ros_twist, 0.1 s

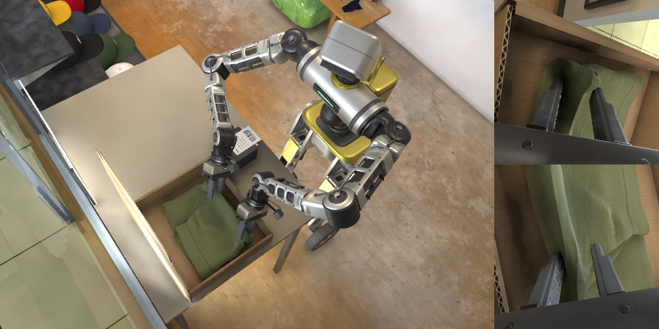R 504 -37 62, 49 44 -76, 84 1 54, 32. L 505 135 61, 52 29 -81, 84 0 54, 32. Base. Camera 825 475 1403, -32 -36 -88, -81 59 5

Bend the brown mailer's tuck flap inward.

right_twist: {linear: {x: -0.010, y: -0.003, z: 0.025}, angular: {x: 0.00, y: 0.00, z: 0.00}}
right_gripper: {position: 0.032}
left_twist: {linear: {x: -0.014, y: -0.001, z: 0.025}, angular: {x: 0.00, y: 0.00, z: 0.00}}
left_gripper: {position: 0.032}
cmd_vel: {linear: {x: 0.000, y: 0.000}, angular: {z: 0.00}}
